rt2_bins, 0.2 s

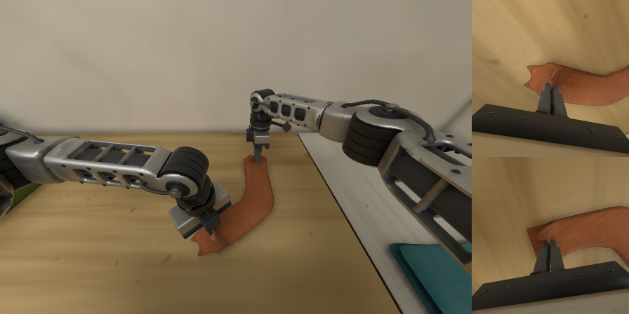R 572 -80 845, -8 0 -100, -100 -4 8, 4. L 308 61 845, 6 -8 -100, 61 -79 10, 3. Base. Head 0 40. Camera 125 0 1226, 76 0 -65, 0 -100 0

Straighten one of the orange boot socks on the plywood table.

0 128 129 122 128 128 128 240 129 129 122 128 128 128 255 128 128 128 128 128
